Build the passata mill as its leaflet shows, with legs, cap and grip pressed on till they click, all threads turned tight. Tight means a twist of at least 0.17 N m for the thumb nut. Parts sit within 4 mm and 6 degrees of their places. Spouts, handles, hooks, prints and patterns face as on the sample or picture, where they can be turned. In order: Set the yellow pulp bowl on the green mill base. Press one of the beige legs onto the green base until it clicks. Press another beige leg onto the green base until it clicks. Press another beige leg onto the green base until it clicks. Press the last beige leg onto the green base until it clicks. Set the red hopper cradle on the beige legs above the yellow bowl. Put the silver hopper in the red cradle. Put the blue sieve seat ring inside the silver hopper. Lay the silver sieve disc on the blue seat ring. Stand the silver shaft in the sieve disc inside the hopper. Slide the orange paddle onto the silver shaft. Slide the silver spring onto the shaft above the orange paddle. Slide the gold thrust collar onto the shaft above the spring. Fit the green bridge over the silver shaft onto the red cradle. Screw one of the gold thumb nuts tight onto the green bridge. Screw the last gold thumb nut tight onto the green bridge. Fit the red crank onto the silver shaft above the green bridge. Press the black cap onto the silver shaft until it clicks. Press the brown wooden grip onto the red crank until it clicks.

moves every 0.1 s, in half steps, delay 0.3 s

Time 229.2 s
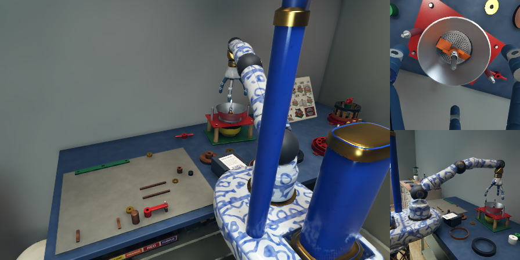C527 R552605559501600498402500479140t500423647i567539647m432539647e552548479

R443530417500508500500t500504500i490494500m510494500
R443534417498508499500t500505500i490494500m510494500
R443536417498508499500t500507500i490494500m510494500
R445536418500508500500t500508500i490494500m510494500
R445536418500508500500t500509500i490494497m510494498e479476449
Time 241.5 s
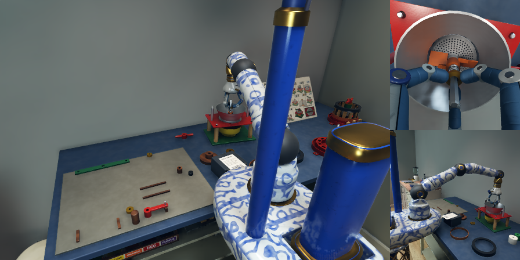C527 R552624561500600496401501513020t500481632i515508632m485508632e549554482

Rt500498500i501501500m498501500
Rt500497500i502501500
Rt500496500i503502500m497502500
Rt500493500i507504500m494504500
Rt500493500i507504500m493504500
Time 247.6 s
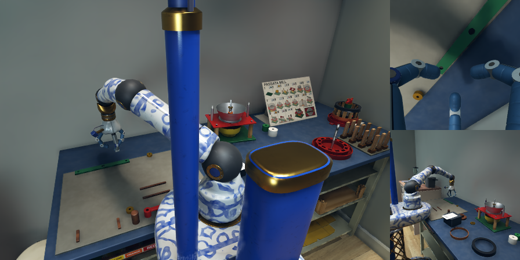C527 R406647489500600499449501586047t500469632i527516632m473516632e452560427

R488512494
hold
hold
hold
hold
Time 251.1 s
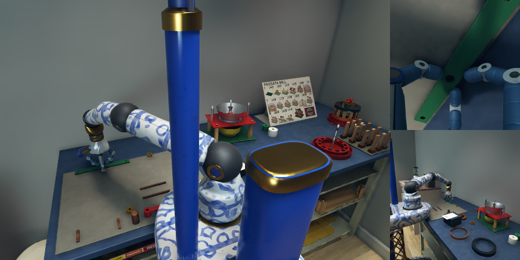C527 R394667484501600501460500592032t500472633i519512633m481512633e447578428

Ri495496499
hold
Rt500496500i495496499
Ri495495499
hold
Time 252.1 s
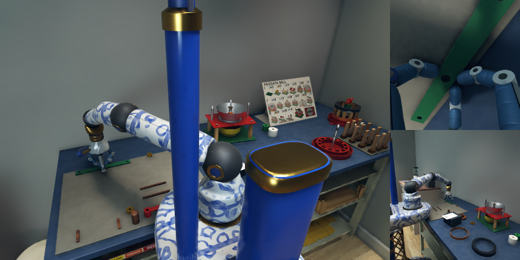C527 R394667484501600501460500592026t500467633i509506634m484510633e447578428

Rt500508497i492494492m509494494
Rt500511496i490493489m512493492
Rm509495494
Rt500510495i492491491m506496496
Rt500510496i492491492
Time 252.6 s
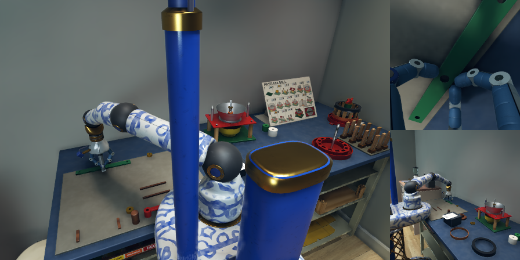C527 R394667484501600501460500592021t500467633i505505633m487508631e447578428

hold
Rt500509496
R500494500
R500488500
R502482501
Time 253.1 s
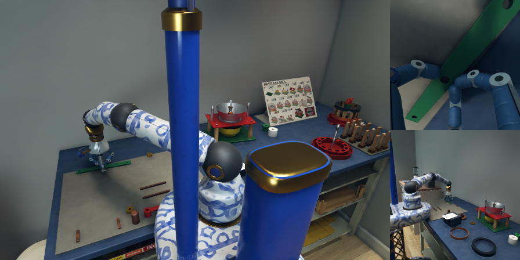C527 R394667484501600501460500592018t500469633i504506632m490506629e447578428

R502480501
R500474500
R500464500
R500464500e500486491
R500472500i493489491
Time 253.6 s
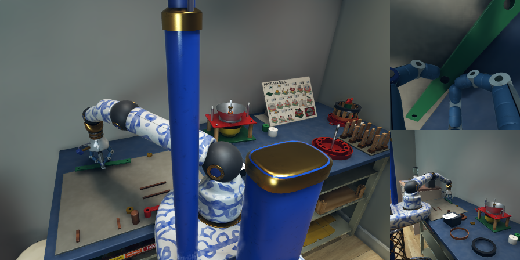C527 R394663484500600501460500592018t500469633i504507632m490506629e447576427

R501484498
R502492501
hold
hold
hold
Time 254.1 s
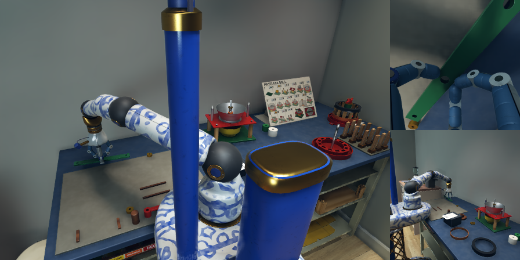C527 R394656484500600501460500592018t500469633i504506632m490506629e447572426

B500497500
B500488500
B500475500
B501463499
B501454499
B501447499
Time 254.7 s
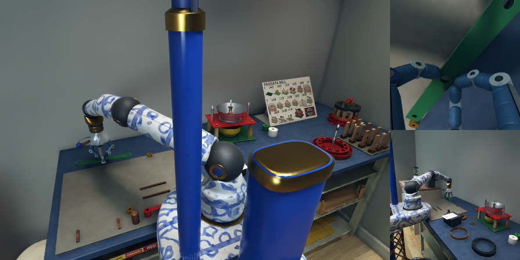C527 R397656485501600501460500592018t500469633i504506632m490506629e449572427

B501443500
B501443500
B501445499
B501450499
B501458500
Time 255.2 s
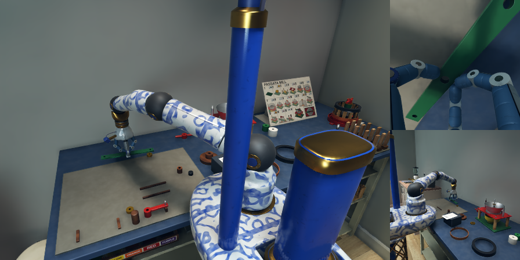C527 R423656497500600501460500592018t500469633i504506632m490506629e473572438

B501469500
B500481500
B500492500
hold
hold
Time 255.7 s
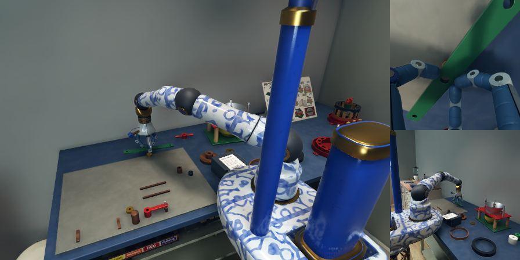C527 R445656507500600501461500592018t500469633i504506632m490506629e497572448

hold
hold
R504494502
R507488504
R514482507i493488491
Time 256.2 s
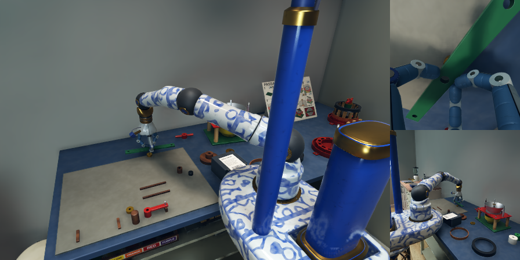C527 R446656507500600501461500592018t500469633i504506632m490506629e499572449

R521478511500502500500
R534470517
R546460523500502500500
R562450533500504500500
R572446539500504500500
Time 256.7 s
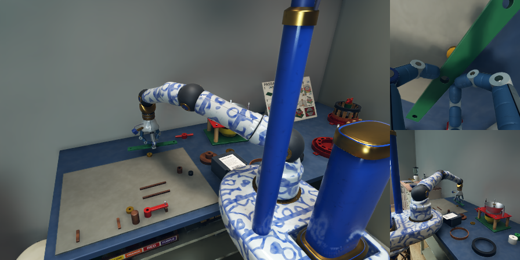C527 R449652509500600501461500592018t500468633i504506632m491506629e500568449

R579444542500504500500
R581442543501504498500
R580444541501504498500e531462509
R580446541501504498500e531466509
R581446543500504500500e535470515
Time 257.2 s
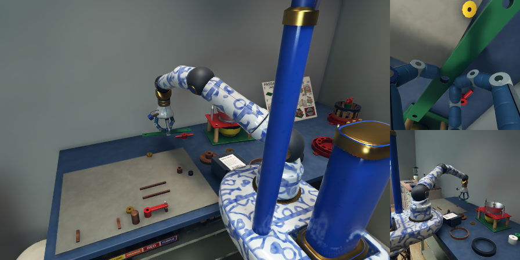C527 R468638519499600501464499593018t500468633i504506632m491506629e507555450

R581446543500504500500
R581448543501504498500
R583448544501504498500
R583448544500504500500
R583448544500504500500
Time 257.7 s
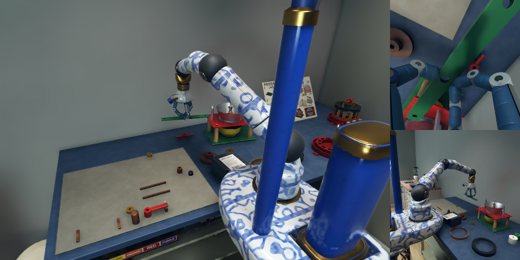C527 R491623531499600502468498595018t500468633i504506632m491506629e517545454

R583448544501504498500
R581450543503504499500
R581452543502504501500
R584452542500504500500i494487491e537508537
R585454545500504500500
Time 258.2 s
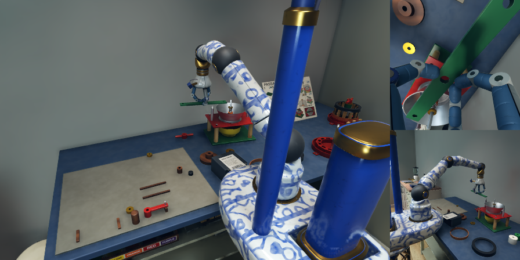C527 R514609543500600502472498596018t500468633i504506632m491506629e528540461

R581456543500504500500
R580458541500504500500
R572464539501504498500
R560472532
R550480525502502501500
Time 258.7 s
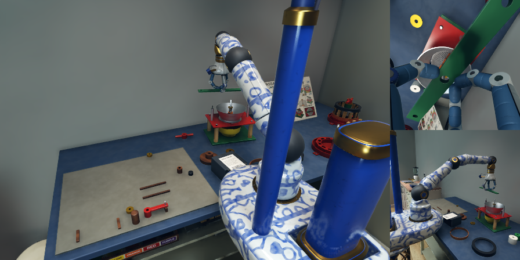C527 R537596555499600503476497597017t500468633i504506632m491506629e541542471

R536490518502502501500
R521498511
R509502505
hold
hold
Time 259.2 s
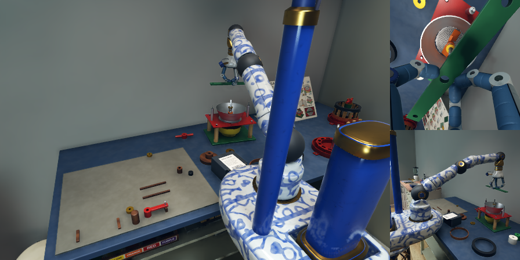C527 R551590562499600504478496597017t500468633i504506632m491506629e554550482

R500498500
hold
hold
R497516501498498499500
R496536503
R496550504496496498500
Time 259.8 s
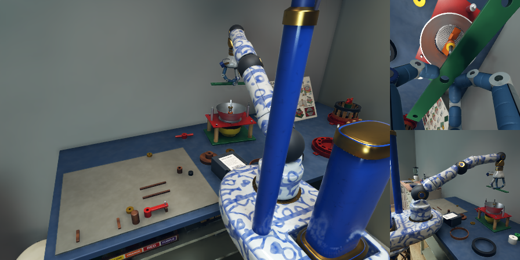C527 R552591563500600504478496597017t500468633i504506632m491506629e555551482

R495554502496494498500
R496556504496494498500
R496554503496494498500
R496550503
R497540501499498497500
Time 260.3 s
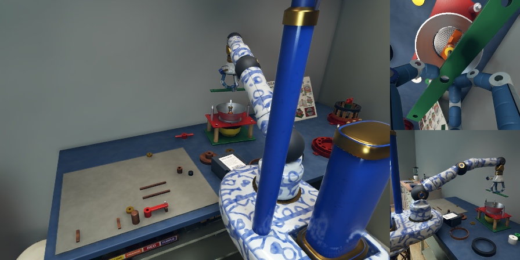C527 R551601564501600501475499597017t500468633i504506632m491506629e552552483

R500526500501498498500
R500516500
R501512498
R501512498e490504502
R501514498
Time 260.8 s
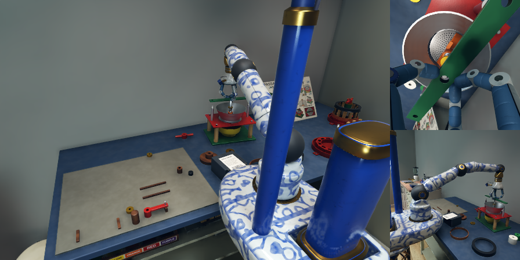C527 R550614564502600499471501596017t500468633i504506632m491506629e549555483

R501512498
R503508499
hold
hold
hold
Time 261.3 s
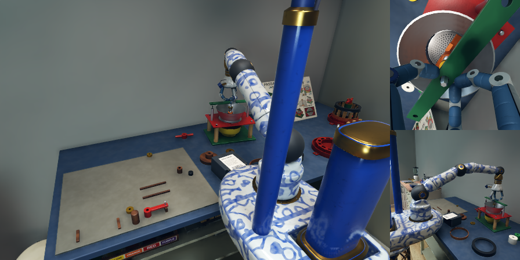C527 R550618564502600500471501596017t500468633i504506632m491506629e547555483

R499504497
R499512497
R499516497
R500516500
R500514500
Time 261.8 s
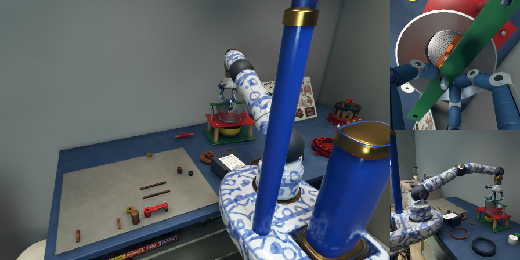C527 R550619564502600500471501596017t500468633i504506632m491506629e547555483

R500514500
R500508500
hold
hold
Rt500505498i496494496m503498498
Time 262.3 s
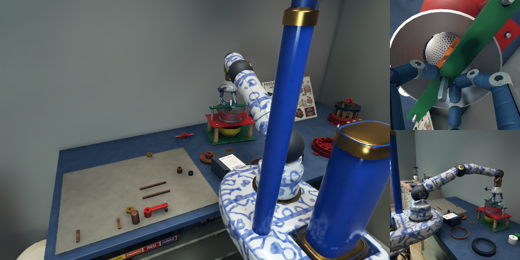C527 R550623564502600500471501596017t500468633i504506632m491506629e546556483

Rt500500501i499500500m501500500
Rt500499501i501500500m499500500
Rt500499501i502501500m498501500
R500502500t500498503i503501500m498501500
Rt500497505i503501500m497502500
Rt500492510i513505500m488507501
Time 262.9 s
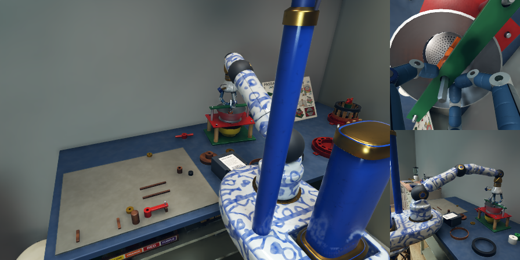C527 R550623564502600500471501596019t500467633i504506632m490506630e546556483

Ri517507500m485508502
Rt500497504i519508500m487507502
Rt500501499
Rt500502497m496502501
hold
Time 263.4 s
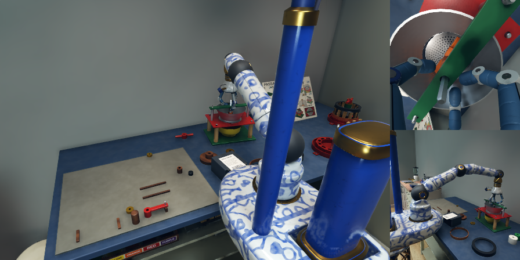C527 R550624564502600500471501596038t500459643i514510632m481511630e546556483

R500488500t500504495
R501470498t500506494
R501450498t500506493
R500434500t500504496
R495440497498496499500t500502498
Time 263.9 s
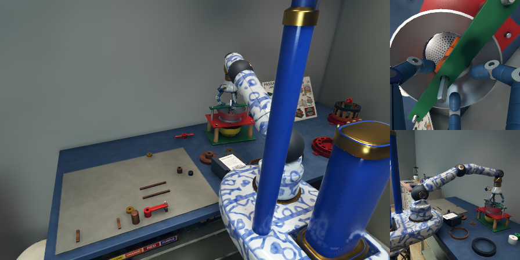C527 R550623564502600500471501596052t500461640i527516632m473515632e546555483

R487462491498492499500
R471484483499484502500t500501499
R452500471499474502500
R438510464500468500500
R432516461500466500500
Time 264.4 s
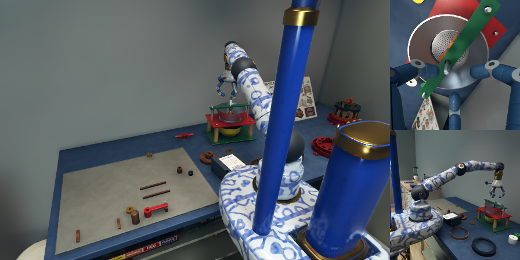C527 R549609563502600499468501595048t500468634i527516632m473515632e548553482

R432518461499464502500e457480465
R434518462497464501500e461488467
R432520461500464500500
R432522461500464500500
R432522461500464500500
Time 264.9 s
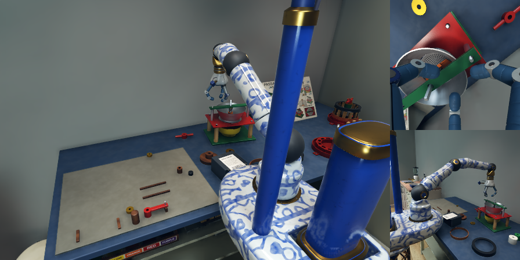C527 R533612553501600500441501581047t500468633i527516632m473515632e538545473

R432522461499464502500
R432524461499464502500
R434524462500466500500
R434524462500466500500
R432524461499464502500
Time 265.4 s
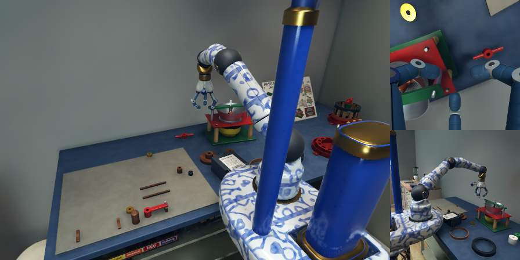C527 R513618543501600500417501556047t500468633i527516632m473515632e530542464

R434524462499464502500
R434526462500464500500
R434528462500464500500e472512484
R434528462499464502500e471514486
R434528462499464502500
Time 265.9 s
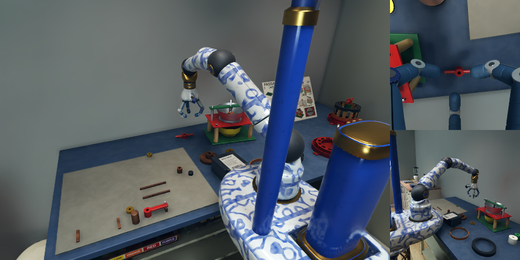C527 R495625532501600500403501524047t500468633i527516632m473515632e524542459

R436528463499464502500
R436530463500464500500
R436530463502466501500
R434532462501464503500
R438532464499464502500
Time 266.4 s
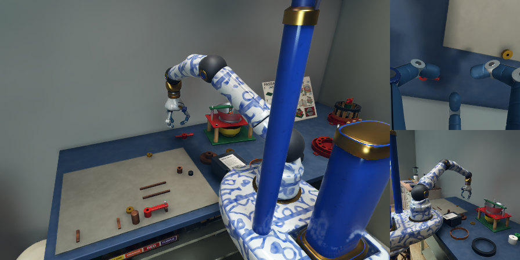C527 R476633521501600499401501489047t500468633i527516632m473515632e517546456

R439536465500464500500
R439538465500466500500
R441538466499466502500
R448540469501468503500
R460538477501474503500
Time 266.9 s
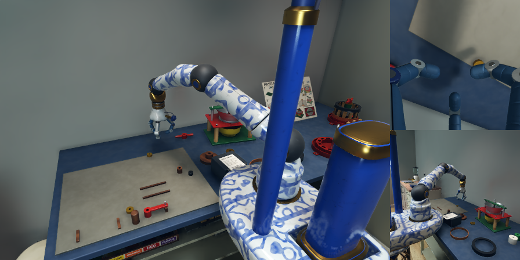C527 R459642511501600500410501456047t500468633i527516632m473515632e509554454

R476528486499482502500
R489518495499490502500
hold
R500500500
hold
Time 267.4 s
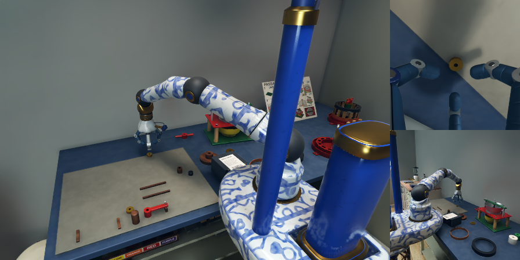C527 R446652504500600500425500434047t500468633i527516632m473515632e504564453

hold
R500516500501500498500
R498536499t500502500i496498499m504498499
R497546501503500499500t500501500i498499500m502499500e487528495
R500548500t500501500i498499500
R500538500t500504498i494497498m506497498
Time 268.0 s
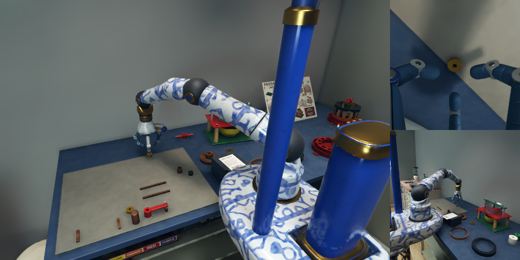C527 R446655504500600500426500432047t500468633i527516632m473515632e504566454

R502526501t500499500i500500501m500500501
R502512501t500504499i495497499m504498499
Rt500500501i503501501m497502501
hold
hold
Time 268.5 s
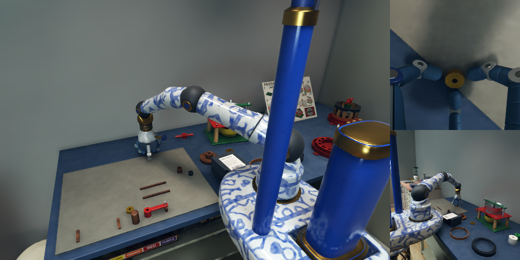C527 R445666504501600501426501432038t500471632i523513631m478513631e501572454

Rt500503500i498499501m502499501
Rt500506500i496498501m504498501
Ri496498500
Rt500504500i495498500m504497500
Rt500503500i495497500m505497500
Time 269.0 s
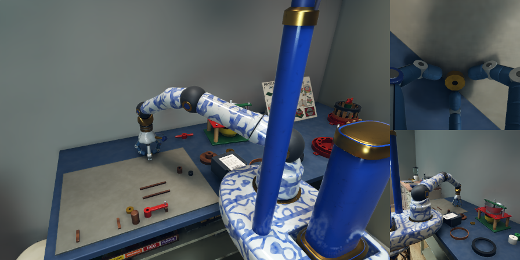C527 R445666504501600501426501432041t500472633i525514632m475514632e501572454

hold
Rt500503500i496497500m505497500
Rt500503500i495497500m505497500
Rt500500499i497498498m503498498
Rt500505496i491495493m508495493
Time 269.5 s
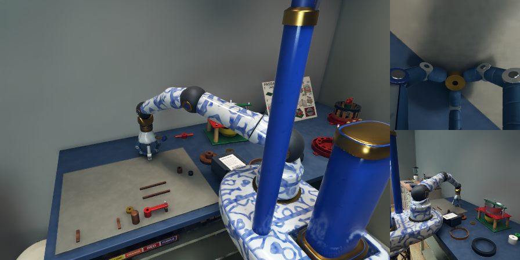C527 R445666504501600501426501432026t500479633i518510633m482510633e501572454

Rt500509493i486492488m514492488
Rt500511493i484492488m515492488
Ri485492490m515493491
Rm514494492
hold
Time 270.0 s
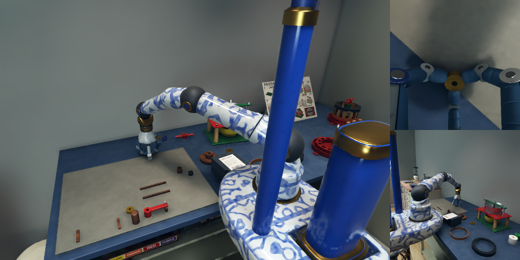C527 R445666504501600501426501432021t500480631i516509632m484508631e501572454

hold
R500496500
R500482500
R504468502
R521460508
R540454518500502500500
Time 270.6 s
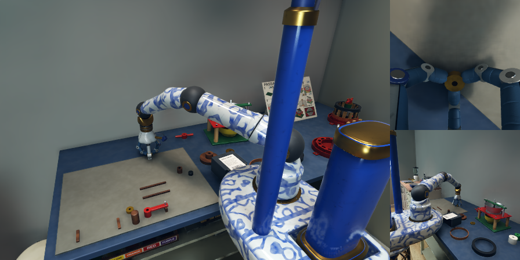C527 R445666504501600501426501432021t500480631i516509632m484508631e501572454

R562448529500506500500
R576446536498506499500
R581446539498506499500
R583448540500506500500i486491490m514495492
R584450538501506498500e538452504
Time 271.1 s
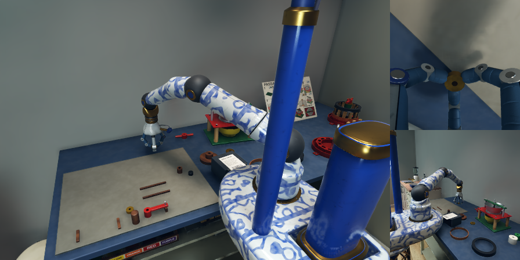C527 R454655508500600501425501434021t500480631i516509632m484508631e506560454

R585450541499508497500e538460506
R585452541498508499500e540464509
R585454541500506500500
R585452541500506500500
R583454540498506499500
